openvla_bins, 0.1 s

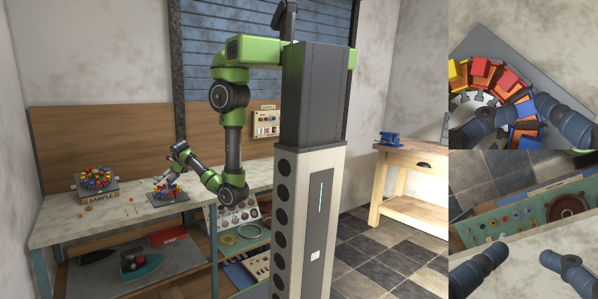R 538 75 1477, 0 97 23, -96 7 -26, 66, tips 0 -21 146, 12 104 128, -12 21 147. L -291 175 1264, -50 81 29, 41 -7 91, 57, tips 0 17 145, 12 -104 128, -12 -10 143. Base. Camera 519, -1 -97 -23

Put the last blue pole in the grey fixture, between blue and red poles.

128 128 128 128 128 128 133 128 128 128 128 128 128 128 128 128 128 128 128 128 128 128 84 128 128 128 128 128 128 128 128 128 128 128 128
